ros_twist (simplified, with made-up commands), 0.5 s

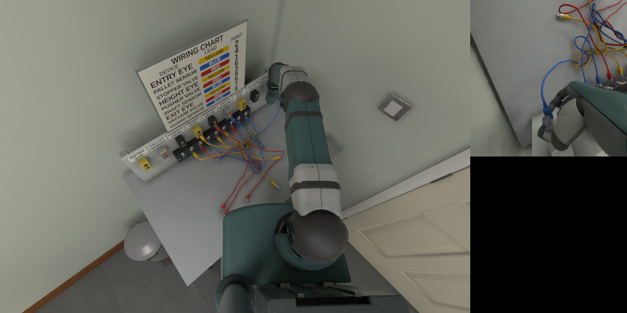R 801 -54 144, 74 -27 -62, -53 35 -78, 3, tips 17 34 106, 18 59 108, 7 45 63. Camera 4 171 941, 47 -1 -88, -2 -100 0

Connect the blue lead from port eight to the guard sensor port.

twist: {linear: {x: 0.027, y: 0.019, z: 0.000}, angular: {x: 0.00, y: -0.01, z: 0.01}}
gripper: {position: 0.000}
thumb: {thumb_x: 0.000, thumb_y: 0.000, thumb_z: 0.000}
index: {index_x: 0.001, index_y: -0.003, index_z: -0.001}
middle: {middle_x: 0.000, middle_y: 0.000, middle_z: 0.000}
